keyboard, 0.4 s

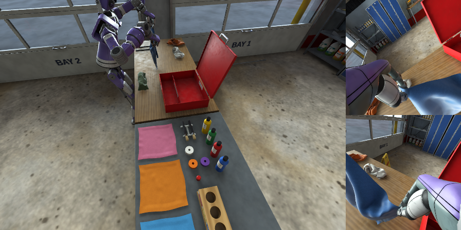R -173 578 1288, -20 94 29, 94 9 33, 0, tips 15 40 125, 17 50 125, 6 45 63, -10 43 56. L -204 500 1500, 0 100 0, -98 0 -17, 0, tips 13 -43 122, 21 -51 124, 6 -45 63, -10 -43 56. Base. Camera 1734, -1 76 64, 100 2 0

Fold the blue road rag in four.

R> d2 r30 s20 k12 e6 l7 L> a6 f20 s2
